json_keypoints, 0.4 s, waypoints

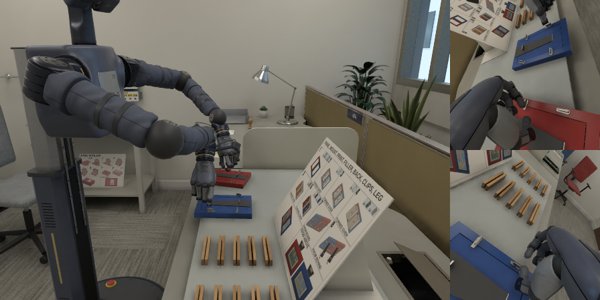R 442 -70 78, 0 0 -100, 10 -99 0, 6, tips 17 32 106, 18 62 108, 6 43 74, -10 41 66, -21 39 60. L 462 209 88, 0 0 -100, -52 85 0, 7, tips 17 -31 107, 18 -63 108, 6 -43 74, -9 -40 66, -21 -39 59. Base. Camera 600 -990 541, -11 95 -29, 99 11 -1
{"right": {"points": [442.0, -69.9, 197.9, 440.2, -57.7, 77.9, 442.8, -83.1, 78.0], "thumb": [17.1, 32.0, 106.4], "index": [17.8, 61.9, 107.9], "middle": [6.3, 43.2, 73.7], "ring": [-9.9, 40.6, 65.8], "little": [-21.3, 39.2, 59.7]}, "left": {"points": [461.8, 209.4, 208.1, 454.7, 220.8, 88.1, 468.4, 198.1, 88.0], "thumb": [17.3, -31.4, 106.8], "index": [18.0, -62.6, 107.9], "middle": [5.8, -43.3, 74.2], "ring": [-9.5, -40.3, 65.6], "little": [-21.2, -39.4, 59.1]}, "base": [0.0, 0.0, 0.000]}

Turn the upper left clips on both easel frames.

{"right": {"points": [442.1, -69.9, 197.9, 440.2, -57.6, 77.8, 442.9, -83.3, 77.9], "thumb": [17.2, 31.8, 106.4], "index": [17.9, 61.1, 107.8], "middle": [6.3, 43.4, 73.5], "ring": [-10.0, 40.7, 66.1], "little": [-20.7, 39.4, 59.1]}, "left": {"points": [433.1, 201.0, 207.9, 432.0, 214.4, 87.9, 434.3, 187.9, 87.9], "thumb": [17.3, -31.5, 106.8], "index": [18.0, -62.4, 107.9], "little": [-21.1, -39.4, 59.1]}}
